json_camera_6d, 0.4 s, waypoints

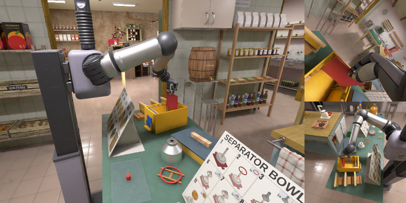R 128 -52 1029, 7 93 36, 91 -21 36, 0, tips 13 31 104, 14 45 106, 5 38 54, -9 36 48. Base. Camera 517, -1 -94 -34
{"arm": {"position": [0.128, -0.052, 1.029], "rotation": [-0.412, -0.304, 0.859, 0.908, -0.212, 0.361], "gripper": 0.000, "thumb": [0.013, 0.031, 0.104], "index": [0.014, 0.045, 0.106], "middle": [0.005, 0.038, 0.054], "ring": [-0.009, 0.036, 0.048]}, "base": [0.000, 0.000, 0.000]}

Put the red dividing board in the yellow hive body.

{"arm": {"position": [0.128, -0.045, 1.032], "rotation": [-0.412, -0.304, 0.859, 0.908, -0.211, 0.361], "gripper": 0.000, "thumb": [0.013, 0.039, 0.102], "index": [0.015, 0.038, 0.103], "middle": [0.005, 0.038, 0.054], "ring": [-0.009, 0.036, 0.048]}, "base": [0.000, 0.000, 0.000]}
